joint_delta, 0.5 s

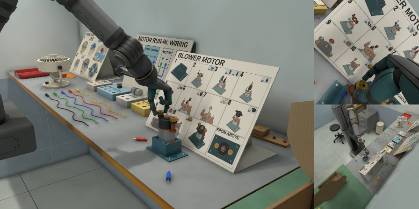R joints 23 29 -6 107 65 20 -84, 517 -180 122, 1 -1 -100, 100 -2 1, 13, tips 14 22 104, 13 57 105, 5 38 58. Torso joints 572. Base. Camera 18 -863 411, 55 78 -30, 81 -58 -1

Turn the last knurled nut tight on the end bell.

R500500500500500500500488t488509500i512491499m500500499 B500500500
